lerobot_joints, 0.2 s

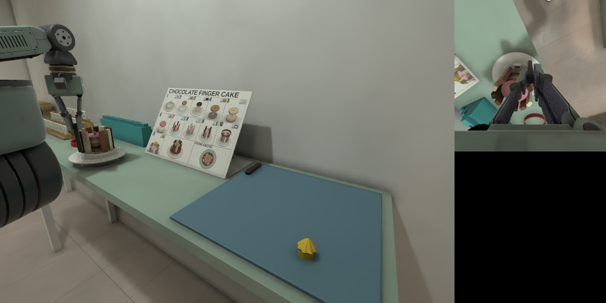R joints -95 108 75 92 71 103 131, 578 365 157, 0 0 -100, -74 68 0, 11. Torso joints 619. Base. Camera 129 -324 295, 89 33 -32, 35 -94 2
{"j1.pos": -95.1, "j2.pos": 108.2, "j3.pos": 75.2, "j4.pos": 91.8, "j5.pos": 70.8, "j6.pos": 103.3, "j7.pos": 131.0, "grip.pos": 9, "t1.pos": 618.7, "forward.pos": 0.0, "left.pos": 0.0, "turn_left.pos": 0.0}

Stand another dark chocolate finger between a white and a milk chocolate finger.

{"j1.pos": -92.5, "j2.pos": 107.9, "j3.pos": 77.7, "j4.pos": 82.0, "j5.pos": 73.4, "j6.pos": 104.0, "j7.pos": 139.5, "grip.pos": 7, "t1.pos": 618.3, "forward.pos": 0.0, "left.pos": 0.0, "turn_left.pos": 0.0}
